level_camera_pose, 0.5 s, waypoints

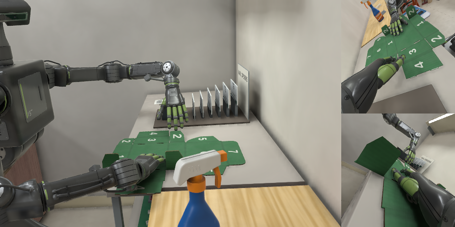R -114 491 888, 10 89 45, 24 -46 85, 32, tips 67 89 86, 32 132 108, 5 141 114, -21 133 109, -47 112 95. L -27 410 1234, -5 100 8, -13 -9 99, 20, tips 69 -87 87, 30 -119 116, 5 -125 123, -19 -120 117, -43 -101 102. Base. Camera 1272, -2 29 96, 100 7 0
R471623472510589545524454585032t500500500i500500500m500500500r500500500l500500500 L493602559495600508487491599020t500500500i500500500m500500500r500500500l500500500 B500500500

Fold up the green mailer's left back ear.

R471627472510591540524459588037t496493510m499493505r501496503 L493600553496600493488506599025m501488493
